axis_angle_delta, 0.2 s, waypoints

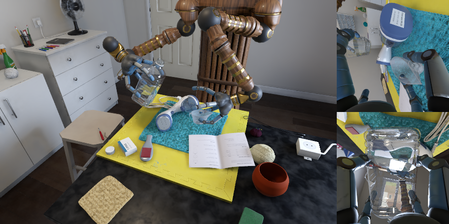R 648 -237 1002, 7 80 -60, -82 39 42, 153, tips 0 -90 180, 83 4 180, 5 82 180, -84 -4 180. L 584 15 847, 22 -87 -44, -81 9 -58, 161, tips 0 51 179, 129 0 166, 0 -129 166, -47 -5 177. Camera 1476 240 1468, -75 -34 -57, -40 92 -3

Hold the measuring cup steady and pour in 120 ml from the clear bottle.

right position: -0.1 4.2 -0.1; rotation: -0.87 -0.48 -0.12 8.6; gripper: 13.7; thumb: 0.2 2.3 0.1; index: -3.2 -2.4 -0.4; middle: -2.5 -3.4 -0.5; ring: 3.6 2.5 -0.4
left position: 0.0 0.0 0.0; rotation: -0.36 -0.93 -0.02 0.4; gripper: 14.5; thumb: 0.0 -0.7 -0.3; index: 0.0 0.0 0.0; middle: 0.0 0.0 0.0; ring: 0.8 0.6 -0.2
